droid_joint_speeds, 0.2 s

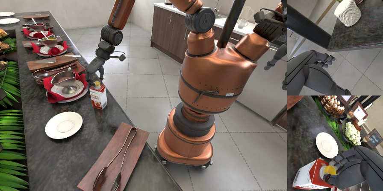R joints 69 29 8 105 -38 -6 10, 316 -618 148, 0 0 -100, 77 -64 0, 20, tips 13 24 104, 18 56 105, 3 57 105, -11 51 102. L joints -36 27 -1 109 117 -39 -103, 471 -31 358, 0 0 -100, -100 0 0, 81, tips 13 10 103, 18 -89 104, 3 -89 105, -11 -90 102. Torso joints 278. Camera 860 -376 564, -76 -3 -65, -10 99 6

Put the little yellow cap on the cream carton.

[-0.04, 0.02, -0.06, 0.01, 0.02, -0.05, -0.01, 0.94, 0.000, 0.000, 0.000, 0.000, 0.000, 0.000, 0.000, 0.000, 0.000, 0.000, 0.000, 0.000, 0.00, 0.00, 0.00, 0.00, 0.00, 0.00, 0.00, 0.00, 0.000, 0.000, 0.000, 0.000, 0.000, 0.000, 0.000, 0.000, 0.000, 0.000, 0.000, 0.000, 0.000]
